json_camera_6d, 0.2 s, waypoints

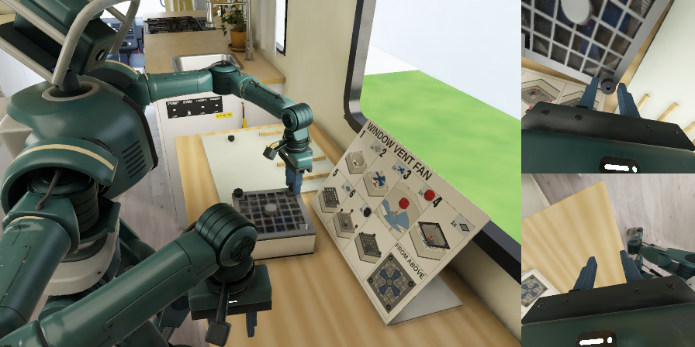R -43 244 556, 0 82 58, -99 9 -13, 43. L 91 33 997, 0 83 56, -37 -52 77, 34. Base. Camera 1543, 0 -83 -56
{"right": {"position": [-0.043, 0.244, 0.556], "rotation": [0.153, 0.572, -0.806, -0.988, 0.085, -0.127], "gripper": 0.043}, "left": {"position": [0.091, 0.033, 0.997], "rotation": [-0.928, 0.208, -0.308, -0.372, -0.521, 0.768], "gripper": 0.034}, "base": [0.000, 0.000, 0.000]}

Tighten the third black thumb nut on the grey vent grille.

{"right": {"position": [-0.043, 0.244, 0.556], "rotation": [0.153, 0.572, -0.806, -0.988, 0.085, -0.127], "gripper": 0.043}, "left": {"position": [0.091, 0.033, 0.997], "rotation": [-0.611, 0.445, -0.655, -0.791, -0.343, 0.506], "gripper": 0.034}, "base": [0.000, 0.000, 0.000]}
